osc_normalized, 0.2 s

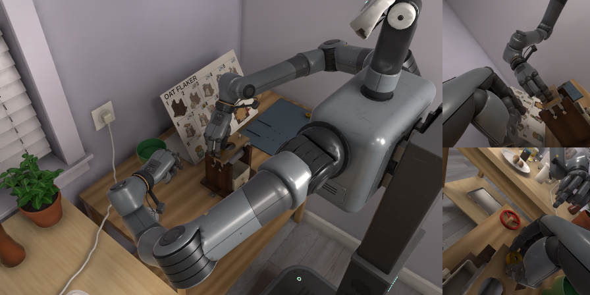R 457 64 190, 0 -2 -100, -21 98 -2, 18, tips 16 31 123, 25 66 125, 6 64 124, -13 41 59. L 459 241 246, 16 -65 -74, -18 72 -67, 0, tips 23 -44 80, 24 -48 124, 6 -44 75, -13 -40 67. Base. Camera -180 725 1090, 50 -52 -69, -72 -69 0

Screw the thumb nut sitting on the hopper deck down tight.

[-0.008, 0.005, 0.000, 0.009, 0.000, -0.587, 0.93, -0.010, -0.046, 0.026, 0.000, 0.021, 0.014, 0.000, 0.018, 0.013, 0.000, 0.000, 0.000, 0.000, 0.000, 0.000, 0.000, 0.000, 0.000, 1.00, 0.000, 0.000, 0.000, 0.000, 0.000, 0.000, 0.000, 0.000, 0.000, 0.000, 0.000, 0.000, 0.000, 0.000, 0.000]
